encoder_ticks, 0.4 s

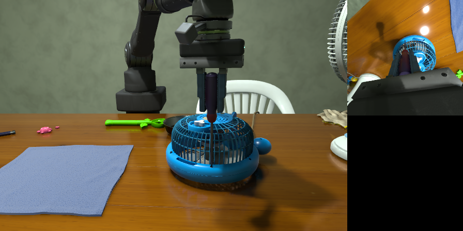R joints -23 66 27 1 87 -144, 731 300 184, 0 1 -100, -24 -97 -1, 23. Camera 1200 269 297, -96 -9 -27, -9 100 -2
1790,2802,2350,2056,3035,414,23

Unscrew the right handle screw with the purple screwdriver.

1787,2806,2345,2049,3040,116,13
